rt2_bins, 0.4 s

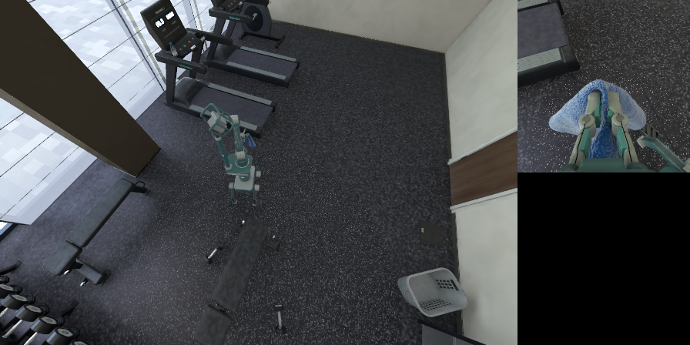R 452 -9 813, 67 -47 -58, -57 -82 1, 4. Base. Camera -1002 -326 2624, 45 6 -89, 10 -100 -2

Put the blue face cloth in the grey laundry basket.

0 128 128 128 128 128 128 255 123 105 122
